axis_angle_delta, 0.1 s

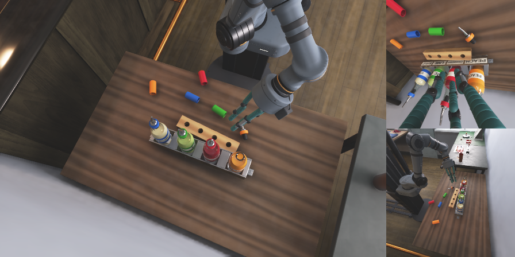R 506 107 175, 41 -42 -81, -32 76 -56, 28. Camera 784 140 984, -25 -19 -95, -38 92 -8

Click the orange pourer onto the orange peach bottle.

position: -1.3 0.1 -1.7; rotation: 0.71 0.13 -0.70 14.4
